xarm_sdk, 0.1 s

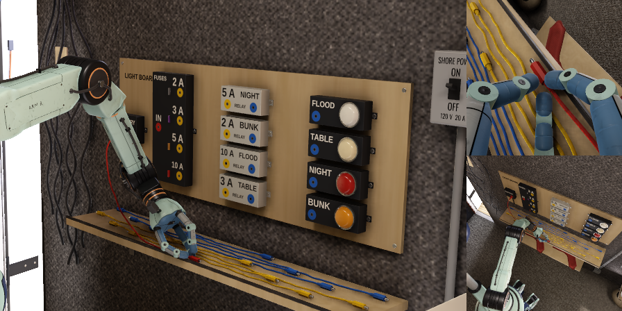R 540 116 18, 19 -72 -66, -26 61 -74, 12, tips 0 -15 147, 14 1 145, -12 6 146. Base. Camera -320 -1475 583, 52 84 -18, 85 -52 2
arm.set_servo_cartesian([539.6, 116.2, 18.1, -131.8, -4.1, -161.3])
arm.set_gripper_position(72)
arm.move_thumb(0.0, -15.0, 146.6)
arm.move_index(13.7, 1.4, 144.9)
arm.move_middle(-11.7, 6.4, 145.7)
base.move(0.0, 0.0, 0.0)

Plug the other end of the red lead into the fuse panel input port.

arm.set_servo_cartesian([553.4, 119.5, 15.1, -131.9, -4.0, -161.2])
arm.set_gripper_position(89)
arm.move_thumb(0.0, -14.4, 146.2)
arm.move_index(14.0, 7.8, 147.7)
arm.move_middle(-13.1, 7.5, 146.4)
base.move(0.2, 0.0, 0.0)
